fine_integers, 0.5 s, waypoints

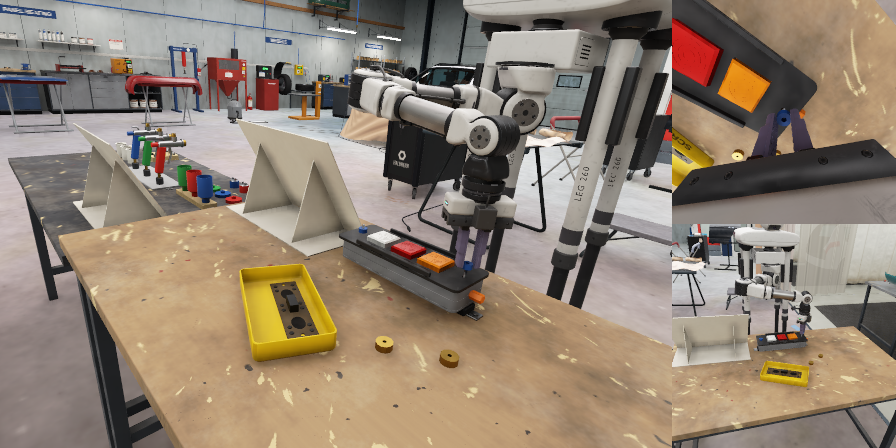R 599 140 102, 0 0 -100, -75 67 0, 19. Base. Camera 1222 463 407, -63 -69 -36, -75 65 6
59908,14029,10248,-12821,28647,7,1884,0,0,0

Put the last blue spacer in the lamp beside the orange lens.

59895,14011,8903,-12820,28650,5,1295,-4,-10,0
